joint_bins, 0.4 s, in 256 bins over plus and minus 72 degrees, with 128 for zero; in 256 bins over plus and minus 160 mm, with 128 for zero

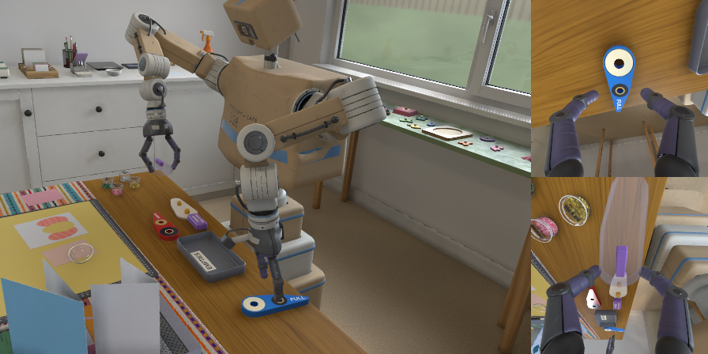R joints 128 34 -122 134 -47 10 8, 302 -159 83, 0 27 -96, -100 1 0, 55, tips 0 -35 146, 0 36 146. L joints 135 54 -147 99 -74 22 -161, 332 477 60, -17 4 -98, -26 -96 0, 63, tips 0 40 146, 0 -39 146. Torso joints 369. Base. Camera 825 1103 620, -55 -75 -38, -82 56 8

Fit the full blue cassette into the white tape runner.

128 128 128 128 128 128 128 80 128 128 128 128 128 128 128 128 128 129 128 128 129 127 128 128 128 128 128 128 128 128 128 128
